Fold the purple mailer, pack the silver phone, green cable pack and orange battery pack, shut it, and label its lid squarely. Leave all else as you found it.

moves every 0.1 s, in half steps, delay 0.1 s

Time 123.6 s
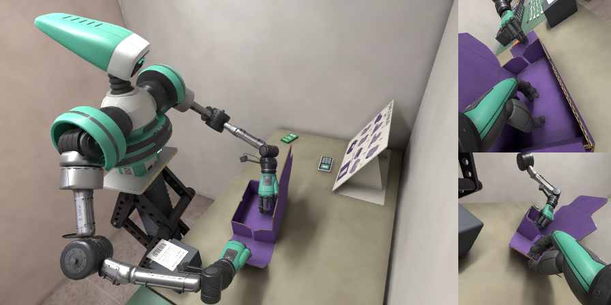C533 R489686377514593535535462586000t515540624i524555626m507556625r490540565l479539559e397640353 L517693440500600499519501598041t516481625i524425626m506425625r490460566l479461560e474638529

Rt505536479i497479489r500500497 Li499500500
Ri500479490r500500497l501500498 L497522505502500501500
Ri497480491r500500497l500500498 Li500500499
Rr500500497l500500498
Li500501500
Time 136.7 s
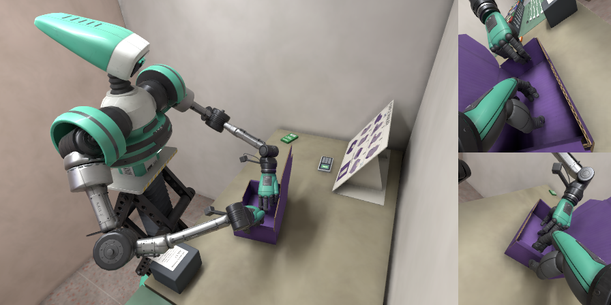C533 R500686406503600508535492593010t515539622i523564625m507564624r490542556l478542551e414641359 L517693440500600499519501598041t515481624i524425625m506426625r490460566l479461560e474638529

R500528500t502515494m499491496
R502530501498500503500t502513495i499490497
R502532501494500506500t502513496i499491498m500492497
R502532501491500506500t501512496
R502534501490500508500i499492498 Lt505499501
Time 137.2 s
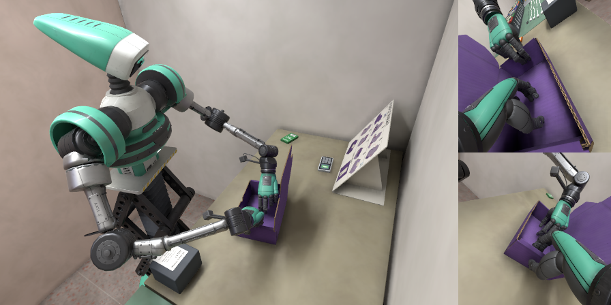C533 R501686406506599510535489593010t516539622i524563625m507564624r490543555l478542551e413641359 L517693440501600499519501598041t514481624i523425625m506426625r490460566l479461560e474638529

R501532503490500508500t501512496m499494498
R501532503492500509500 Lt505498501
hold
Ri499496498
Rt501512496 Lt506499500i500503500
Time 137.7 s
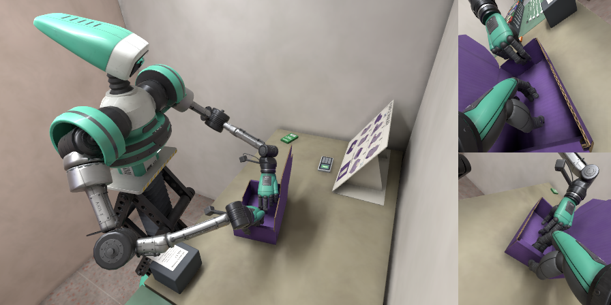C533 R501687406504600503535496594008t516538622i524561624m506561623r490543554l478542550e415641359 L517693440501600499519501598040t514481625i523425625m506426625r490460566l479461560e474638529

Ri499496499m500497499
hold
R500530500
Li501503500
R500532500t501509497i499498499m500498499
R500534500t501506499i499499500m500499500 Lt506498501
R500536500497502508500t500505499m500501500
R500536500493502510500t500504499i500501500
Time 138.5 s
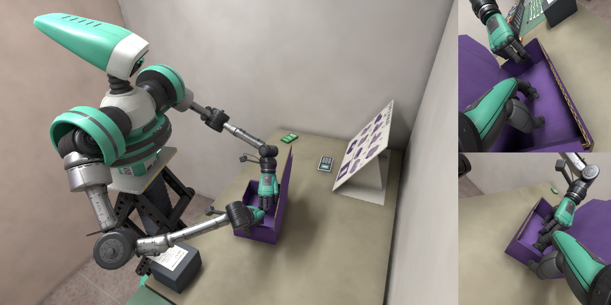C533 R501687406504600503534496594008t516538622i523561624m506561623r490543553l478542550e415641359 L517693440501600499519501598040t515481624i524426626m506426625r490460566l479461560e474638529

R500538500490502512500t500504499 Lt506499500
R501538503488500514500t500504499 Li499501500
R500538500487500513500t500504499m500501500 Li499500500
R498536499490500512500m500501501r500500503
R497534498493502510500r500500504l501500501 Lt507500500
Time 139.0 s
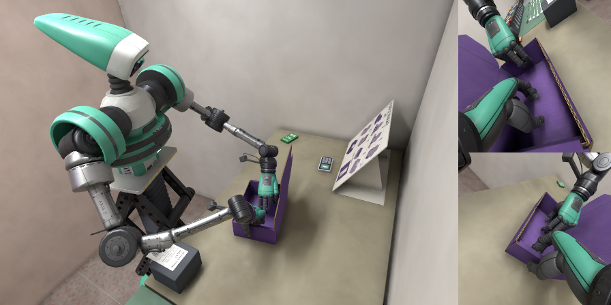C533 R501688407500600492535507594013t515534624i523562624m506562623r490543552l478542550e418640360 L517693440501600499519501598039t515480624i524427625m506426625r490460566l479461560e474638529

Li499499499
R496530495t500506499
Li499499500
hold
Ri500501500r500500505l501499501 Lt503500501i500499501
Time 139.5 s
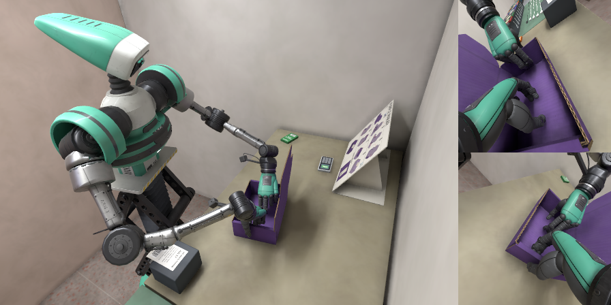C533 R501689407499599488535512593015t515533624i523562624m506563624r490542552l478542551e419640361 L517693440500600499519501598039t518480624i523427625m506426625r490460566l479461560e474638529

Lt502500501i501499501
hold
Lt501501500
Li501498500
Lt500501500
hold
Lt499500501
Li500498501
R496532495 Lt498501501
R496536495
Lt498501500i501497500
Lt498501500
hold
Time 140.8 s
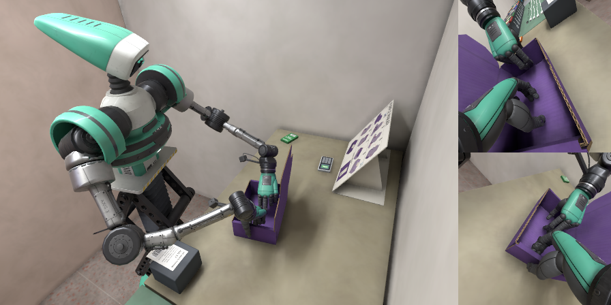C533 R501689407499599487535512593016t515532624i523563624m506563624r490542552l478541552e420640361 L517693440500600499518501598040t516480624i524426625m506426625r490460566l479461560e474638529

Lt497501500
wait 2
Lt497501501
R496534492
hold
Lt497502500
hold
Li500500501
Lt497502500
R496530492t500505498i500500501m500501500
R494516491507500507500t500504499i500501501r499500506l500500501e494498494 Li500499500
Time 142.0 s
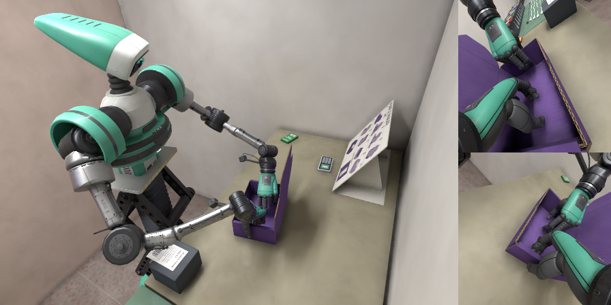C533 R501689407499599487535512593016t515532625i523563624m506563624r490542552l478541552e420640361 L516693440500600499518501598041t515481624i524426626m506426625r490460566l479461560e474638529

R494502491511500505500m500502500r500499507 Lt497501500
R497496491518502502500t501503499l501499502 Li499499500
R498496492523502498500t501503499m500500501r500499506l501499502
R498496492521502497500m500499500r500499504 Lt496500500
R500498493517502497500t500502500i500498500r500499503
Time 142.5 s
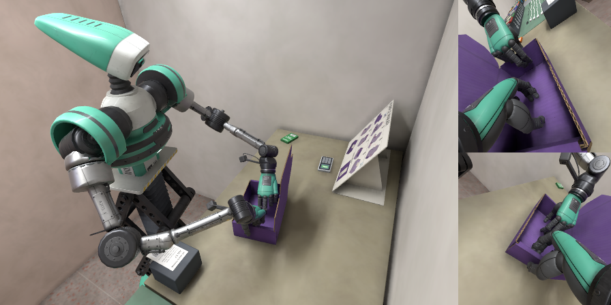C533 R501687407500600497535503594017t515533624i523565625m506566625r490542559l478540554e418640359 L516693440500600499519501598041t515482624i524426625m506426625r490460566l479461560e474638529

R502502494514500497500r500499502l500500501 Lt496500501
Ri500497499 Lt496499501
hold
Ri500498499r500499501l501500501
hold
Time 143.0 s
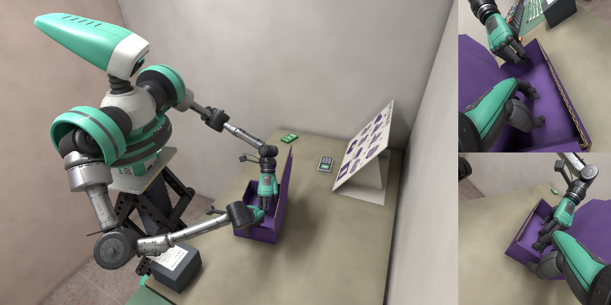C533 R500686407502600504534496594016t515534624i523565625m506565625r490542561l478540555e415640358 L516693440500600499518501598040t515481625i523425626m506426625r490460566l479461560e474638529

Lt496500500
Rr500499501
R502504497t501512496i499493498m500494498
R502500497t503525490i498486496m499487495r500500499l500500499 Lt496500499
Rt505535482i498481493m499483492r500501498l500500498
R502500497i498486494
Rt504533482i498488495m500489495r500501498l501501498 Lt495499500i500499500
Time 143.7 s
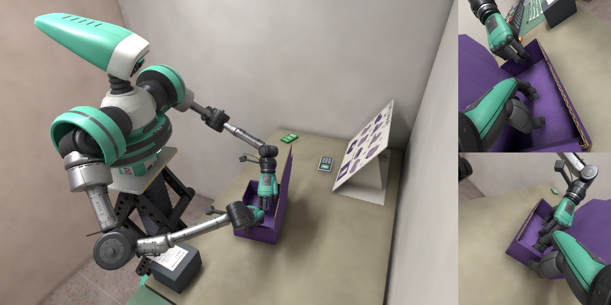C533 R500686406502600503534496594004t515538623i523557623m506557622r490543560l478540555e415640358 L516693440500600499519501598041t515482624i523426625m506426625r490460566l479461560e474638529

Rr500501498l501501498 Lt495498500
Rl500501498
Ri499487495r500500498
Lt495498500
Rt504532483r500500498l500501499
hold
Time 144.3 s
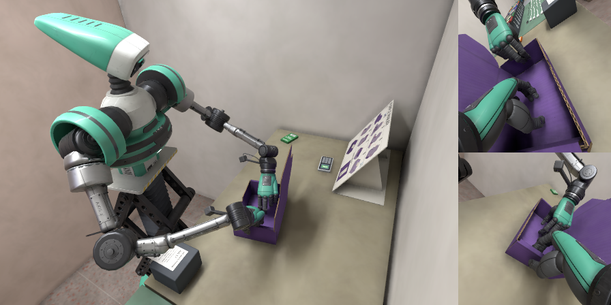C533 R500686406502600504535495594003t515540623i524558624m507558623r490544557l478542551e415640358 L516693440500600499518501598041t515482624i524426625m506426625r490460566l479461560e474638529

Lt495497500
hold
Li500500501
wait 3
R501508498509500497500t504530484i497488495m498490495 Lt494496499
R502516497518500495500t503526487i498489496m498491496
R501522496515500495500t503524489i498491497m499493497 Li500499500
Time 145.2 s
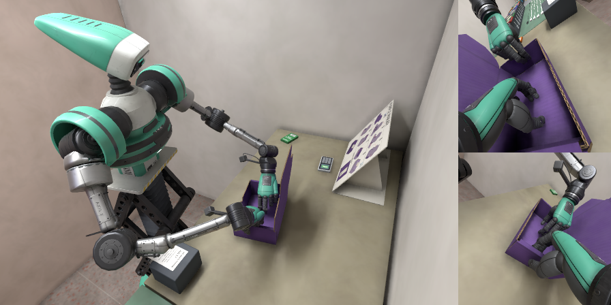C533 R500686406503600506535493593003t515539623i523557624m507558623r490544556l478542551e414640358 L517693440499600499518501598041t515482625i524426626m506425625r490460566l479461560e474638529

R501526498t502523490i499492497m500494498r500499499
R501528498498502503500t502522490i499493497m500495498 Lt498498500
R503530499494502506500t502521491m499494498 Lt499499500
R503532499493502507500i499494498m499495498
R503532499492502509500t502520492 Lt500499500i501500500
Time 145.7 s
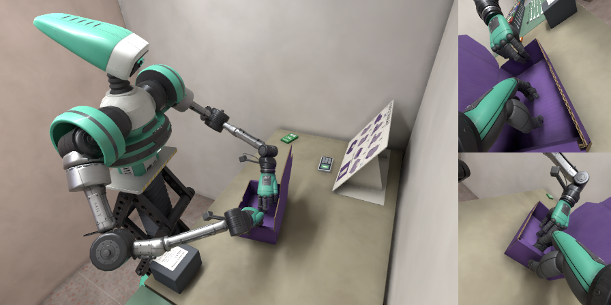C533 R501686406506599510534488593004t516538623i523557624m506558623r490544556l478542551e413641358 L516693440500600498518502598039t512479624i523425625m506425625r490460566l479461560e474638529

R503532499490502508500
R502532501492500509500t502519492i499494498 Lt501500501
R501532498496500507500
R501532498 Lt501500501
R501532498499502504500 Lt502500500
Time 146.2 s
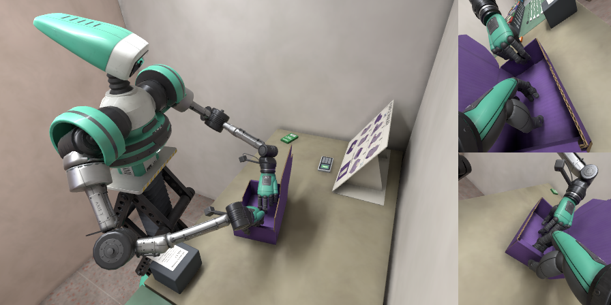C533 R501687406503600503534496594004t516538623i523557624m506558623r490544555l478542551e415640358 L517693440500600499518501598039t513479624i524425625m506425625r490460566l479461560e474638529

Lt502501500
hold
Lt503501501
Li499500500
Rt501515495i499497499m500497499
R501534498t501511497i500498500m500499500
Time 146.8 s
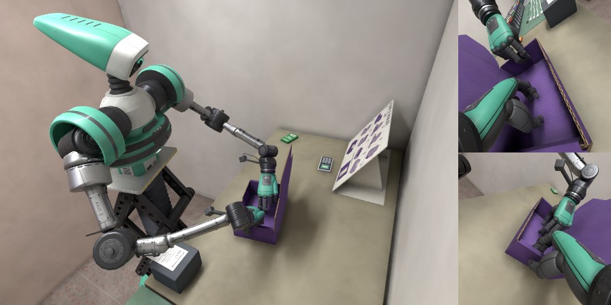C533 R501687406503600503535496594004t516538623i523557624m506558623r490544555l478542551e415640358 L517693440500600499519501598039t513480624i524426625m506425625r490460566l479461560e474638529

R501536498497500505500t500509497i500499500m501500500 Lt504502500
R501538498492500509500t500508498i500499500
R502538501488502511500t500508498i500501500m500501501
R502538501487502513500t500507498 Lt505502501
R500540500487502513500t500507498
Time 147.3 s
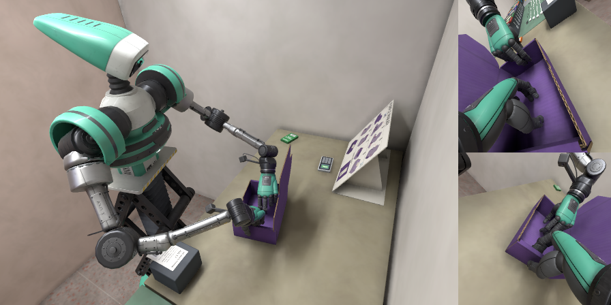C533 R501688407502600497535502594007t516536624i523558624m506559624r490543553l478542551e416640359 L517693440500600499519501598039t513480624i524426625m506426625r490460566l479461560e474638529

R498540499488500511500t500507498i500501500m500501500 Lt506502501i500500501
R499538497491500511500
Rt500508498 Lt506503501
Rt500508498r499500504
hold
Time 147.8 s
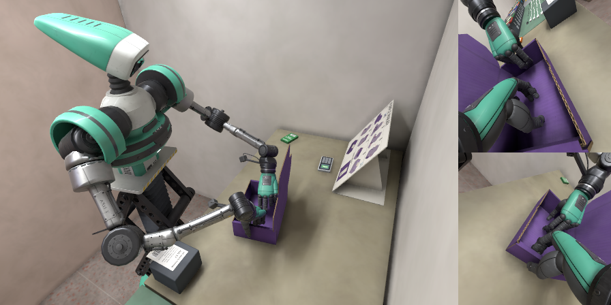C533 R501689407499599489534511593011t516534624i523559624m506560624r490543552l478542551e419640360 L517693440500600498519502598040t515481624i524426626m506426625r490460566l479461560e474638529

Rl500499501
hold
Li499500500
Lt502501501
Rt500508498r500500505l501500500 Lt501500500
hold
Li500501499
Lt501500500
Lt500500501
R497532493 Lt500500501
R497534493
